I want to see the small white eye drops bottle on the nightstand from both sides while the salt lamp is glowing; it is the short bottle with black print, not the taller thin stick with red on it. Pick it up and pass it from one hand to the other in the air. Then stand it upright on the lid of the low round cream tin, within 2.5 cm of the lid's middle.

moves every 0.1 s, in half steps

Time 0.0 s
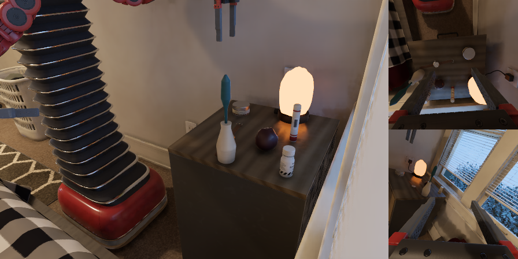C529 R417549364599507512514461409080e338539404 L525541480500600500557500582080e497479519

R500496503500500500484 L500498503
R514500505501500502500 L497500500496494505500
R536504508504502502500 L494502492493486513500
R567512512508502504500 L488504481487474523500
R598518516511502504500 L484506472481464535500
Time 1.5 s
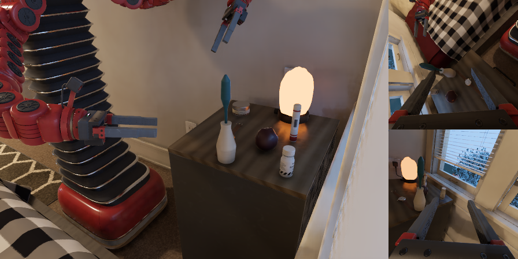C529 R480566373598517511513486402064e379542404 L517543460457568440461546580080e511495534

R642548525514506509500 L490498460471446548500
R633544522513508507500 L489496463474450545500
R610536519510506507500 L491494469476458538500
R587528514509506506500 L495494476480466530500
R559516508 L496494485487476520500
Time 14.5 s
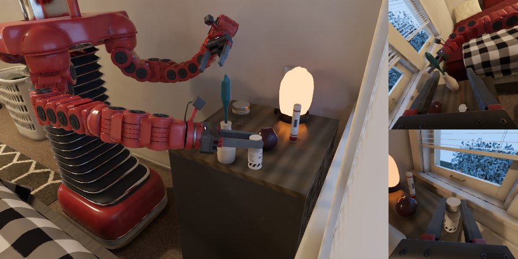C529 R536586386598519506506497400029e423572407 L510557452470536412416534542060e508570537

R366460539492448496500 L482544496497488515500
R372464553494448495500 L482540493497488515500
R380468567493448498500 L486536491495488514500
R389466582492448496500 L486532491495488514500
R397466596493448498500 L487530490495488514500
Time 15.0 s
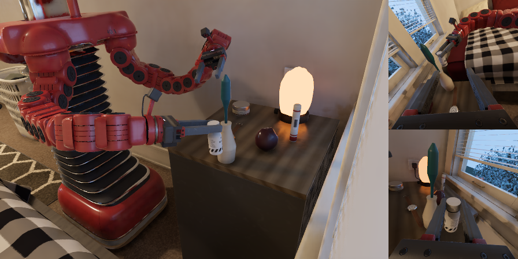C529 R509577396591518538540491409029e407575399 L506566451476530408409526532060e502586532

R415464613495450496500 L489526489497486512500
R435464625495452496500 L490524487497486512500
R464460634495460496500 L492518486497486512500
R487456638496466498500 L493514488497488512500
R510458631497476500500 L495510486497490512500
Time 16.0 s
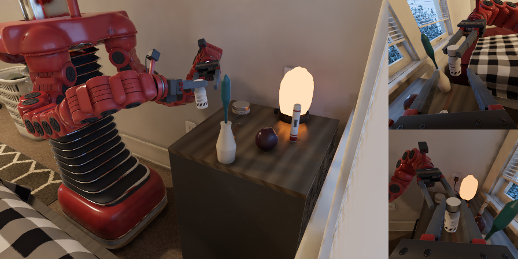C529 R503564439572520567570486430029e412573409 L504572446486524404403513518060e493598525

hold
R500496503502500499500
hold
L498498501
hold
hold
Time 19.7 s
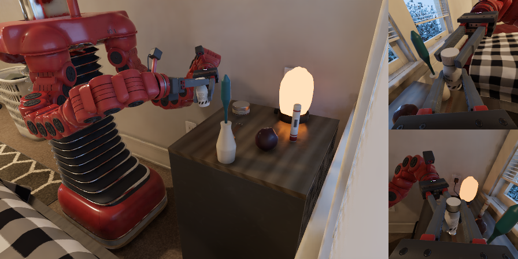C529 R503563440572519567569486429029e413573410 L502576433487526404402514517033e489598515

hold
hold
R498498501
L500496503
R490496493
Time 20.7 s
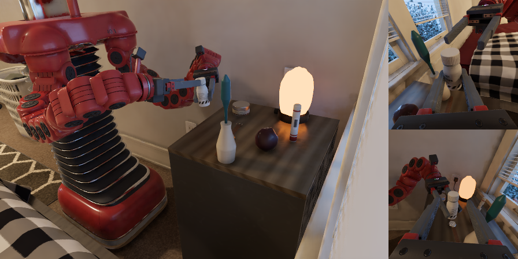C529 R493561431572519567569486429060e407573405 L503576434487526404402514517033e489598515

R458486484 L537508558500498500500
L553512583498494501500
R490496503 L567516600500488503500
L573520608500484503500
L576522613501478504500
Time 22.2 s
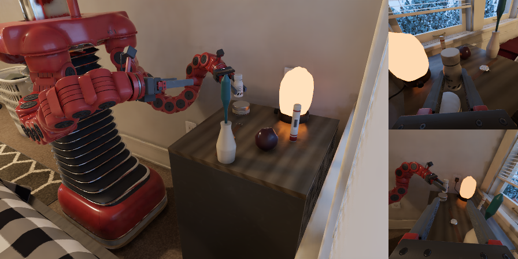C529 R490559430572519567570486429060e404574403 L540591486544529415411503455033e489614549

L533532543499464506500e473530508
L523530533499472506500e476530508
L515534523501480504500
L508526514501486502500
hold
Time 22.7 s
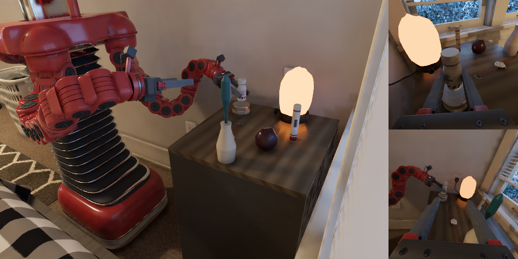C529 R490559430572519567569486429060e404574403 L545598492556531423419500441033e484619550

hold
L500500503
hold
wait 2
L498502501501500502500
L498506501502500503500
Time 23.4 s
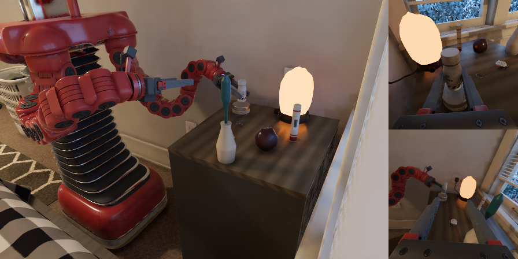C529 R490559430572519567569486429060e404574403 L545598492557531424420500440033e483620550

L498510501
L498510501
L498510501
L498510501
L498510501
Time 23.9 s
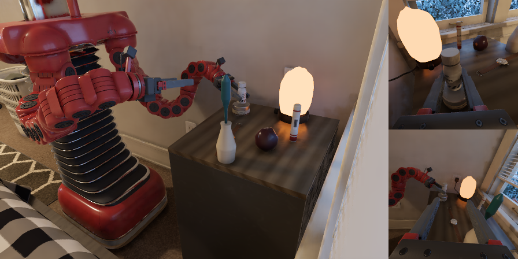C529 R490559430572519567569486429060e404574403 L545601492557532424420500440033e483621550

L498508501
L498506501
L498504501
L498498501
hold
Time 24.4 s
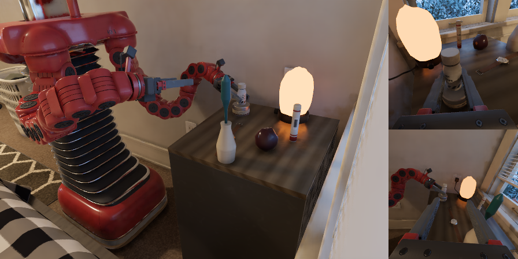C529 R490559430572519567569486429060e404574403 L545602492557532424420500440033e482623550

hold
hold
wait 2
L498498501500500500527
hold
hold
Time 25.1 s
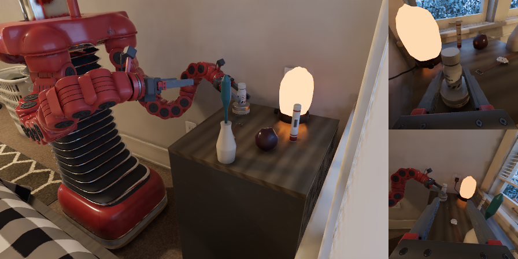C529 R490559430572519567569486429060e404574403 L545602492557532424420500440051e482622550

L498496501498500501500
L498496501498500501522
L490492513
L478486530500500500500
L460478553
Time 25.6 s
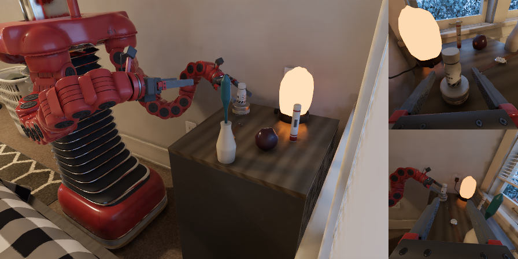C529 R490559430572519567569486429060e404574403 L543601495557532424420499440080e482622550

L444470575e489488551
L437464586e493484576
L434464588e495480592
L443470577e497480588
L455478560e498484572
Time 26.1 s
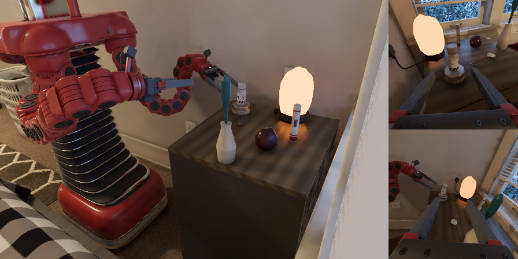C529 R490559430572519567569486429060e404574403 L531595511557532425420500439080e479620564

L472486539e499490551
hold
L494494509500502500500
hold
hold
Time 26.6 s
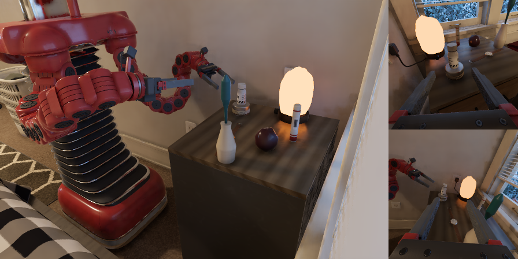C529 R490559430572519567569486429060e404574403 L529594514557532424420500440080e479618570

hold
L498498501
hold
hold
hold
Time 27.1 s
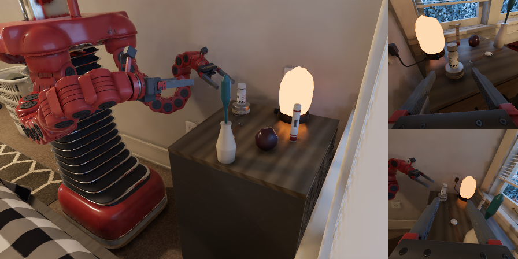C529 R490559430572519567569486429060e404574403 L529594514556532424420500440080e479618570

hold
hold
hold
hold
hold
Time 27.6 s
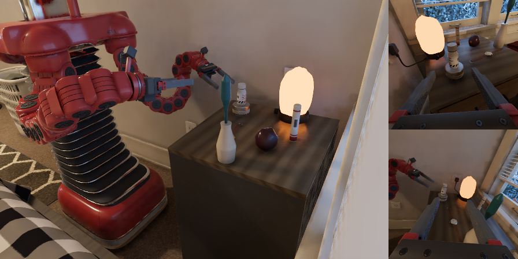C529 R490559430572519567569486429060e404574403 L529594514556532424420500440080e479618570

done
